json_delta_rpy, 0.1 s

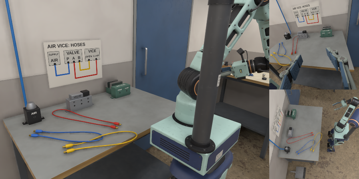R 133 -309 297, 89 29 -35, 33 -94 5, 76. Base. Camera -303 623 540, 69 -65 -32, -68 -73 1

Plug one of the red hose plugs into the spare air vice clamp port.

{"arm": {"position": {"x": 7.7, "y": 9.4, "z": -4.8}, "rotation": {"roll": -0.1, "pitch": 0.8, "yaw": 4.0}, "grip": 0.31}}
